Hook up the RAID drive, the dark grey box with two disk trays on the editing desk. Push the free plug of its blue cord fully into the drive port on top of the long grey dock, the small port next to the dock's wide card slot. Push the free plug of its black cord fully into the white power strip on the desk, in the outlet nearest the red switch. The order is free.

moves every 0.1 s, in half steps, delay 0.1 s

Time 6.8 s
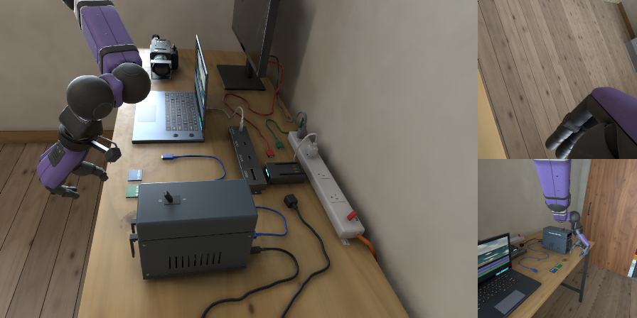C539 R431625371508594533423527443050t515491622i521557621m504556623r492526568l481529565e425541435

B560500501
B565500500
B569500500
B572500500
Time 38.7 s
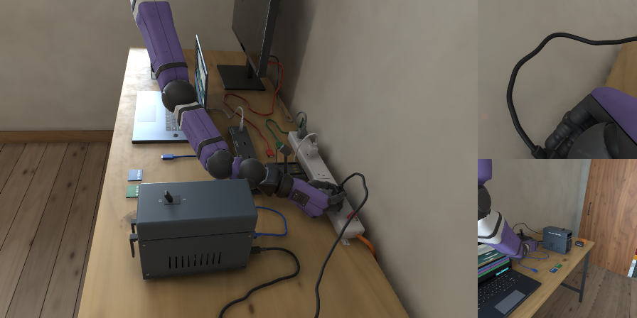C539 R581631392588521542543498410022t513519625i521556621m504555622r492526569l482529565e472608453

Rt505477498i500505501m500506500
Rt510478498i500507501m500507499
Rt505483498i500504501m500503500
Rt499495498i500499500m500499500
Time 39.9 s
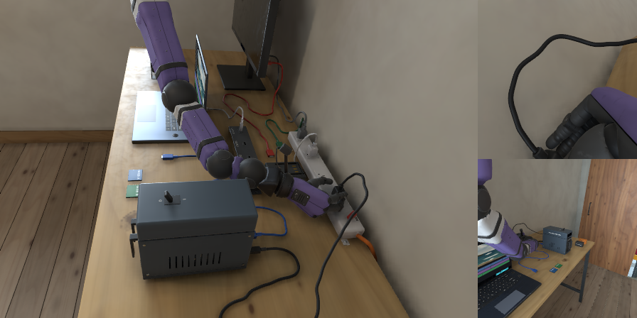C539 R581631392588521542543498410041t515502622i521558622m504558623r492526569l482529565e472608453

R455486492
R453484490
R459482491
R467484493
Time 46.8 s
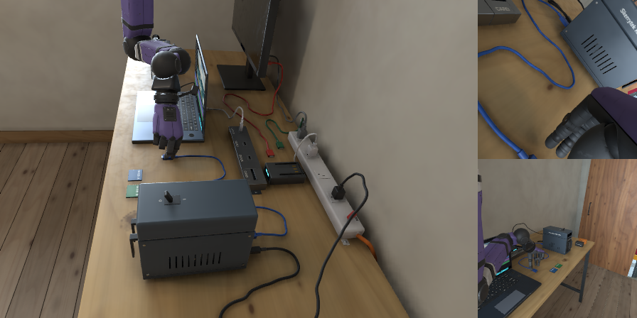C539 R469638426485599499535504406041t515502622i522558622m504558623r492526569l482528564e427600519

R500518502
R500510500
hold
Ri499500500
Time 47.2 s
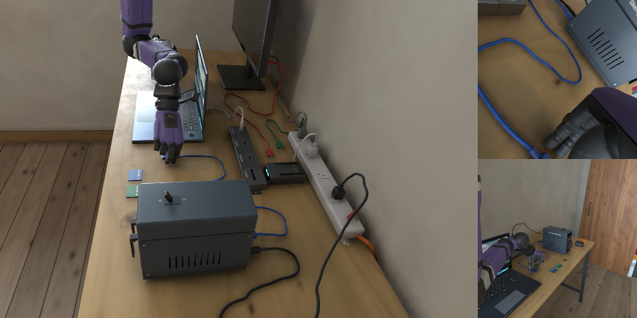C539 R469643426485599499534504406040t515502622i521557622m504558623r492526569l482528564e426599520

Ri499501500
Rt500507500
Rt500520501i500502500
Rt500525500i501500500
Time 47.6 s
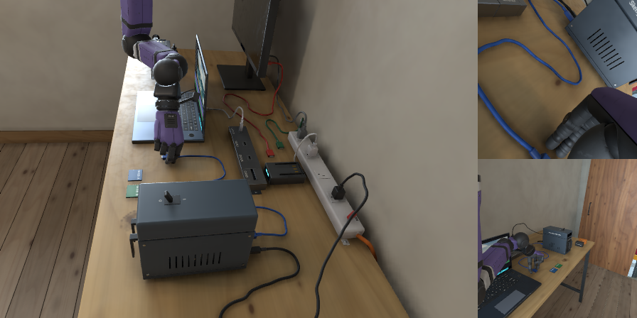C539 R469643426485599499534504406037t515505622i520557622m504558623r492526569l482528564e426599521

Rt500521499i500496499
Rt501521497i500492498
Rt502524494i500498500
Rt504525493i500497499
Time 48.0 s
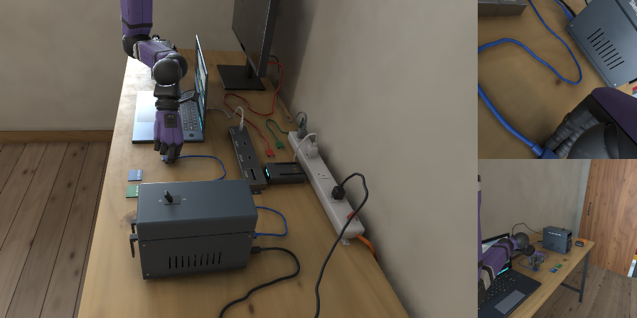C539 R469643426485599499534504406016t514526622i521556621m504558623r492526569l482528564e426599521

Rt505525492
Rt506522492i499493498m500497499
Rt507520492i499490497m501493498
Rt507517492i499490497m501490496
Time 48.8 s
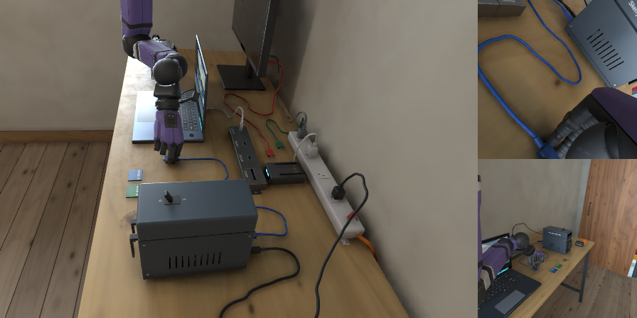C539 R469642426485599499534504406012t520531621i521560622m504556622r492526569l482528564e426599521

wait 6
R500504502
hold
hold
hold
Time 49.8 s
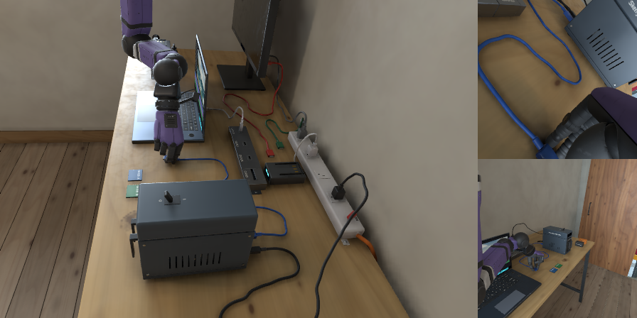C539 R469642426485599499534504406012t520529621i521559622m504554622r492526569l482529564e426599521

Rt494501501i500499499m501504501
Rt491510501i499498499m501508502
Rt488511500i499497499m502510503
Rt489512499i499496499m502508502
Ri499492498m501502501
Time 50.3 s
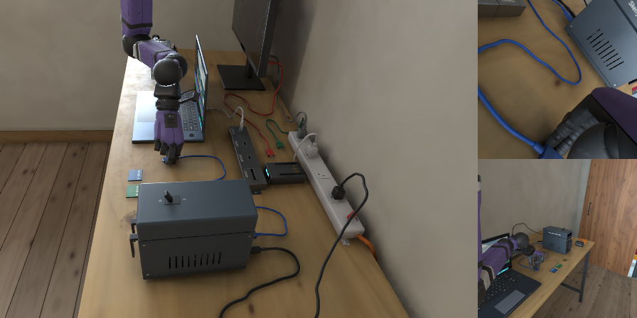C539 R469642426485599499534504406015t511531623i521559622m504561624r492526569l482529564e426599521

R500504500t499508499i500491498m500498501
Rt507507499i500488496m499495500
Rt515507499i501491497m499496500
Rt519508499i501494498m499498500
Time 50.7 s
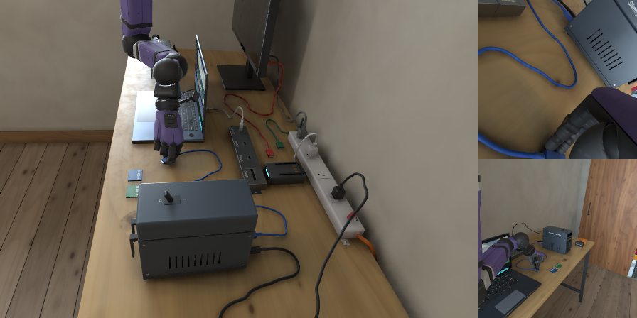C539 R469642426485599498534504406013t506530624i521555621m505561624r492526569l482528564e426599521

Rt520509498i500497499
Ri499498499
Ri497497499m500497500
Rt515508499i497495499
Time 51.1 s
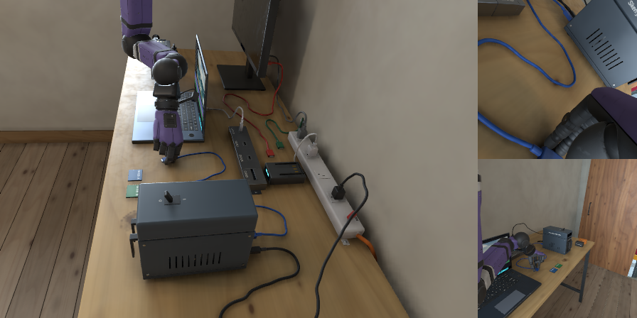C539 R468642426485599499534504406015t515529625i522557622m504560624r492526569l482528564e426599520

R504502504t512507499i497491498
R504496504t509508499i499489497m500498500
R502488504t503508498i501488496
R500476500t493510498
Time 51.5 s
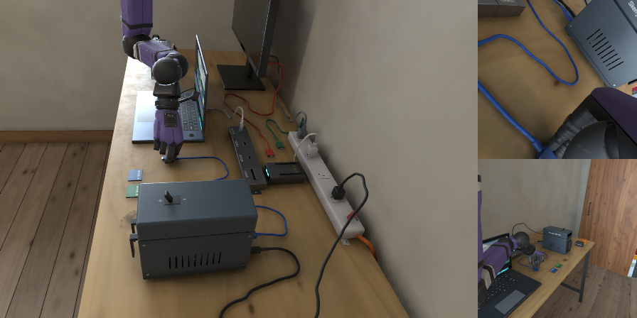C539 R469642426485599499534505406014t521528625i519557621m504557624r492526569l482529564e427599520

R502476498t487511497i502494498
Ri502495499
R500498502t495511497m500498500
Rt500510498i501493498m500495499
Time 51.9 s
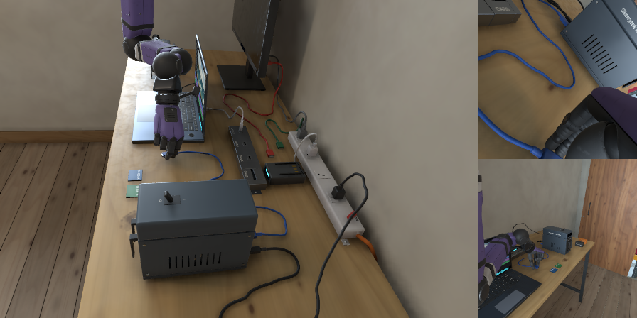C539 R469638426485599499534504406015t514528625i521555621m504559625r492526569l482528564e428600518

Rt503509498
R500500498
R497494486498504496500
R493484466493510493500
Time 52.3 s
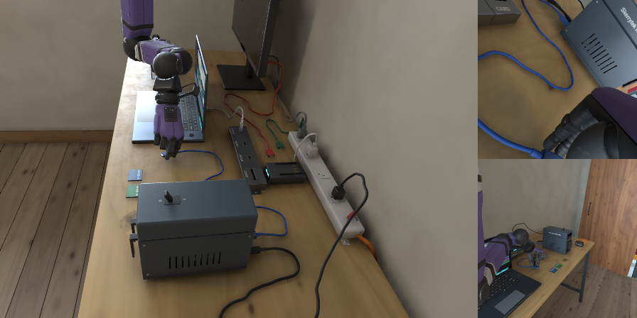C539 R469638426485599499534504406014t514526625i523554621m504558626r492526569l482528564e428600518

R494476448489516485500
R503472436488518477500
R517474442492518471500
R536478455495518466500
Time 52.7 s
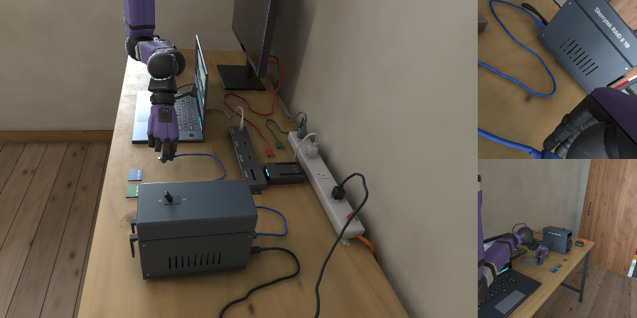C539 R468634417494600494525496403014t514526625i523554621m504557626r492526569l482528564e430600518

R554486475499514464500
R565494491503510462500
R566502501503508460500
R563506505503506460500
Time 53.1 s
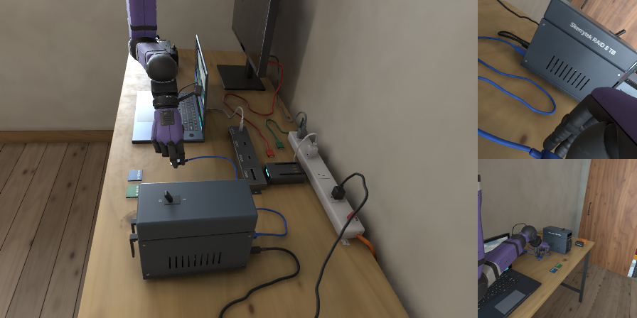C539 R479631410518598493513490401014t514526625i523554621m504557626r492526569l482528564e432600517

R557506509505504459500
R551502508505500459500
R543500507503498458500
R535498507505498457500
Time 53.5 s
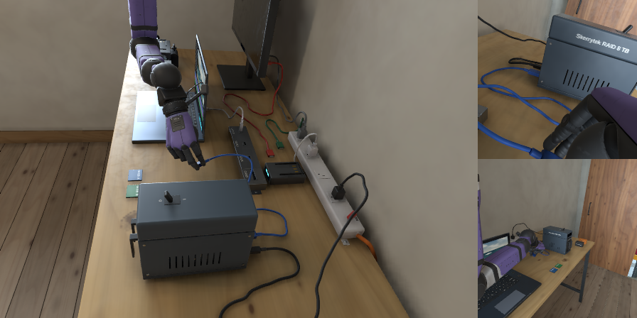C539 R492631411544590495507491401014t514526625i523554621m504557626r492526569l482528564e433600517

R531494508507498459500
R529492506509496461500
R527492506509494461500
R525492506511494461500
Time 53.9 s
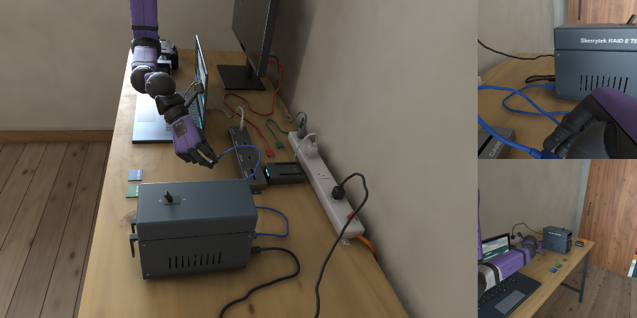C539 R499629413567574499507493400014t514526625i523554621m504557626r492526569l482529564e435600517

R525494508513492463500
R527496508515492465500
R529498510517492464500
R531502511517490464500
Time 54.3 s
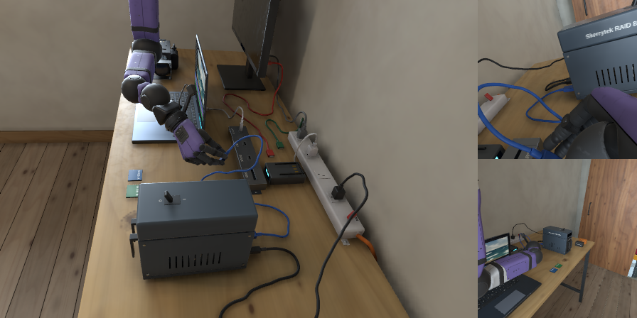C539 R505627415584553509511500401014t514526625i523554621m504557626r492526569l482529564e436601512

R531504511517490466500
R533506511518492470500
R531508513516492473500
R529508514514494477500
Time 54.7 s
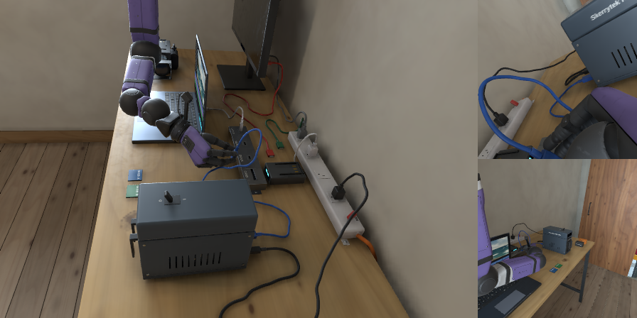C539 R512627418593530520518509402014t514526625i523554621m504557626r492526569l482528564e436601507

R523508508512496481500
R519508508511496485500
R510504505507498489500
hold
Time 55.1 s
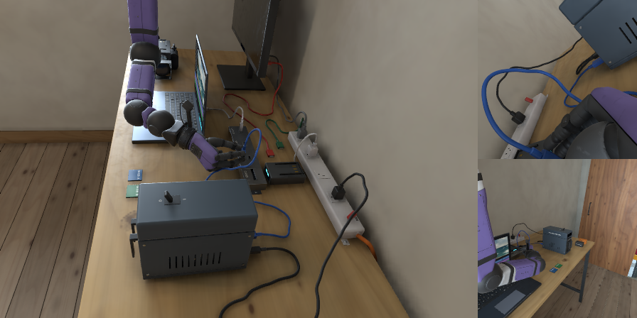C539 R517628420596515525523514404014t515526625i523554621m504557626r492526569l482528564e437600503

hold
hold
R509502511496498502500
R520506524492496505500
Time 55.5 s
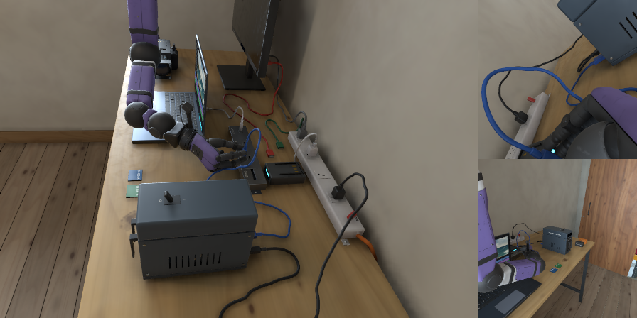C539 R518628420596511526524516404014t515526625i523554621m504557626r492526569l482528564e437600503

R525508532490494505500
R520508528492496505500
R516508521496498502500
R511508517
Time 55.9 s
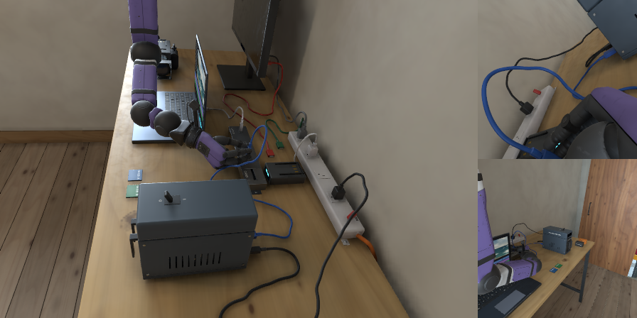C539 R521629425595515528527511404014t515526625i523554621m504557626r492526569l482528564e437601506

R507504507
hold
hold
hold
R500502500500498500500
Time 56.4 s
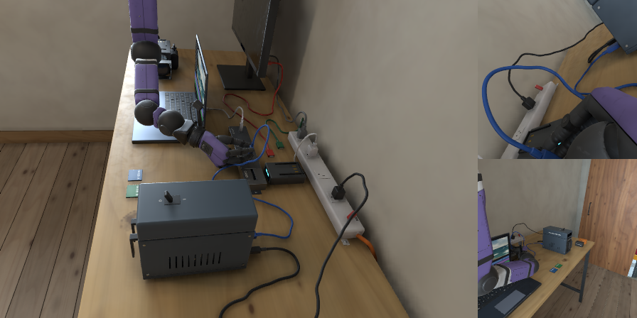C539 R523631428594516528527511404014t515526625i523554621m504557626r492526569l482528564e437601507

R502506502502498500500
R502508500
R500510502
R500508500
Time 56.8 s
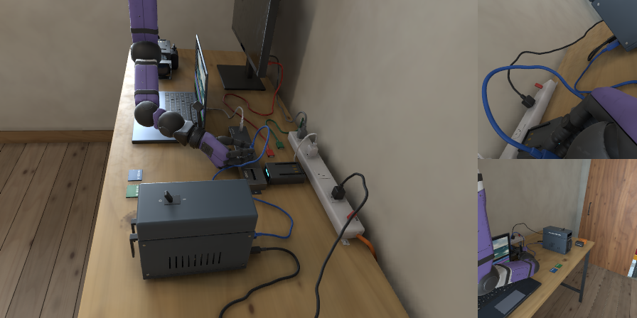C539 R524632428594516529528512405014t515526625i523554621m504557626r492526569l482528564e437601506

R500508500
R500508498
R500506498
R500504500
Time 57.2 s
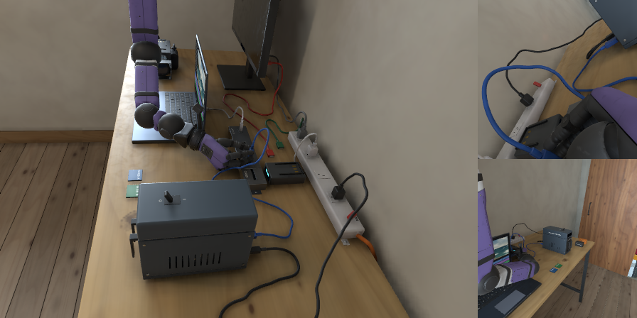C539 R524634428594516529528512405014t515526625i523554621m504557626r492526569l482528564e437601506

R500504500
hold
hold
Ri498507501
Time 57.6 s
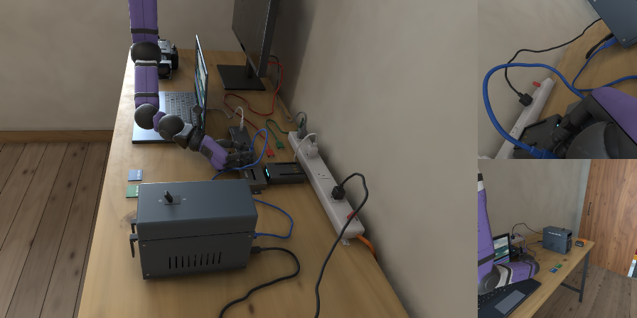C539 R524634428594516529528511405014t516526626i523553621m504557626r492526569l482528564e437601505

Ri498511502
Ri498513502
Ri497505501m500495499
R500504500i499497499
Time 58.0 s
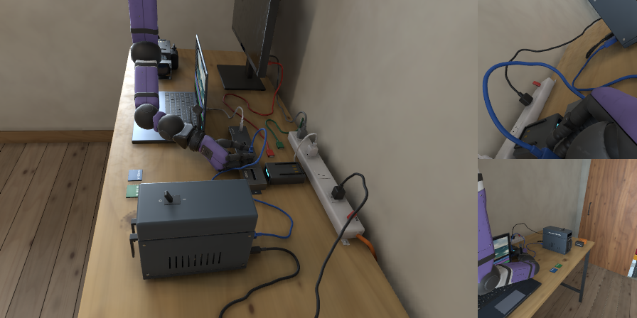C539 R524634428594516529528511405019t516527625i521563623m504557626r492526569l482528564e437601505

Ri500494499
hold
hold
R500498500
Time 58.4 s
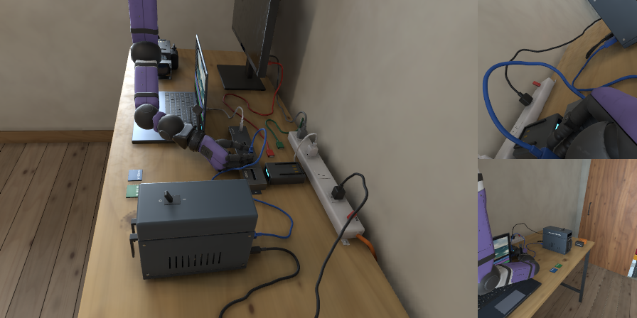C539 R523634428594516529528511405017t516527625i520560622m504557626r492526569l482528564e437601505

R500494500
hold
hold
hold
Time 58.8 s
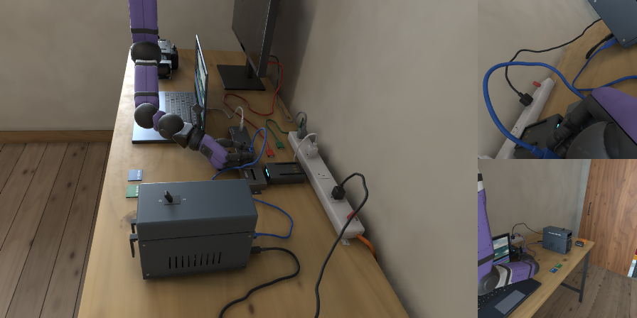C539 R523634428594516529528512405016t515527625i521559622m504558627r492526569l482528564e437601506

hold
Rt499492499i500508501m500508501
Rt497481498m500509500
Rt496470498i500508501m501509500
Rt497479498i500508500m500508499
R500500500t499495498i500508500m500508499
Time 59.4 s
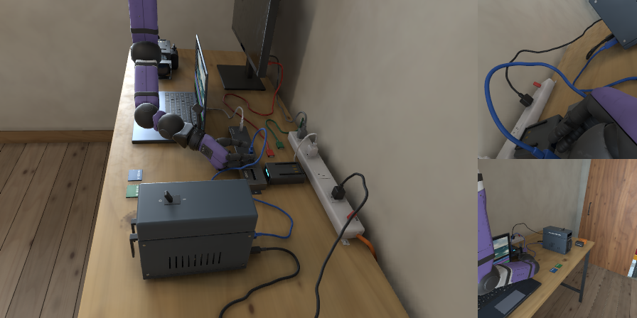C539 R523633428594516529528511405046t512506624i521567623m504567627r492526569l482529564e437601506

Rt500506498i501508500m500508499
Ri501507500m500505498
Rm500501498
Rm500498498
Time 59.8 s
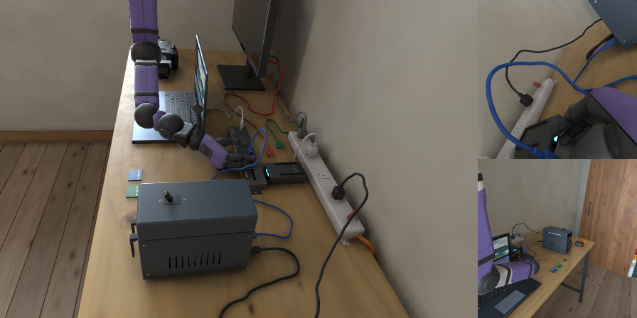C539 R524633428594516529528512405052t511508622i521576624m504575626r492526569l482528564e437601506

Rm500498498
hold
Rt501501500
R496500500
R480494498
R461484493
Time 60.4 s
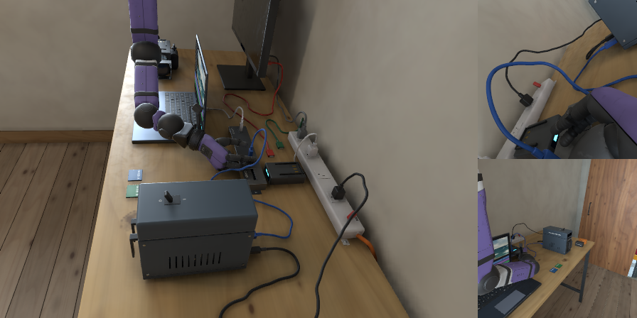C539 R523633428594516529528512405051t512510622i522578624m504572623r492526569l482529564e437601506

R445468488
R439454487
R439450489
R447452488
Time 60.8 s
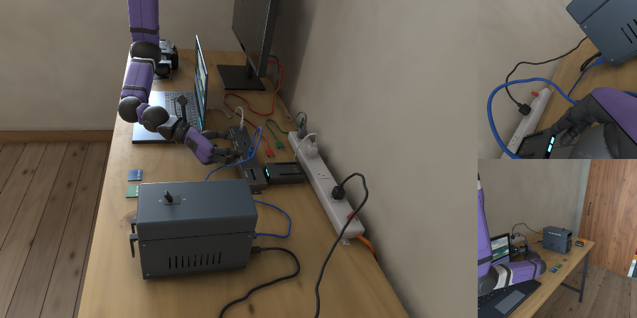C539 R511626426594516529527512404051t512510622i522578624m504573623r492526569l482528564e436601507

R457458489500498498500
R467466493
R482480495
hold
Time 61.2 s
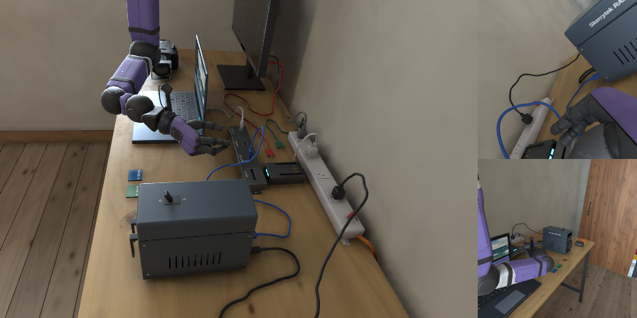C539 R503618424594516529528511405051t512510622i522578624m504573623r492526569l482528564e436601506

R500498500
R500500500
hold
hold
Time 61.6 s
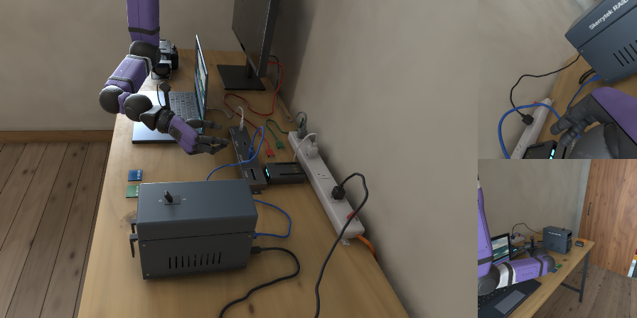C539 R503618424594516530528511405051t512510622i522578624m504573623r492526569l482528564e436601505

hold
hold
hold
hold
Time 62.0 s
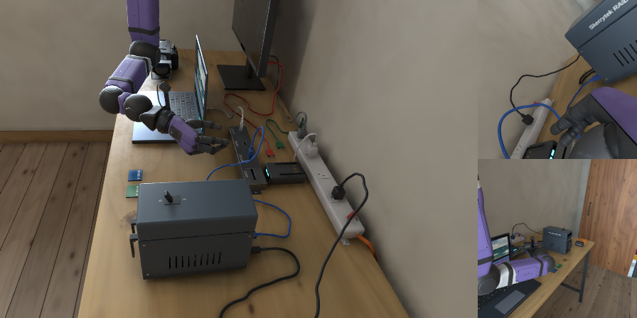C539 R503618424594516530528511405051t512510622i522578624m504573623r492526569l482528564e436601505

done
